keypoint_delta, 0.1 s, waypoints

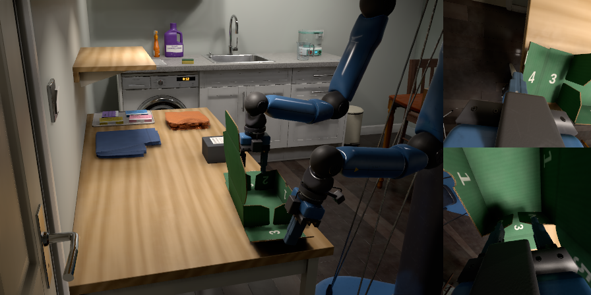R 110 540 1265, -1 100 0, -99 -1 -16, 59. L 181 570 896, -29 96 3, -19 -9 98, 0. Base. Camera 626, 0 34 94, 100 -1 0

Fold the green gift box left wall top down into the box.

R500508502506500501498502498 L497492505500497516499500517 B499499500
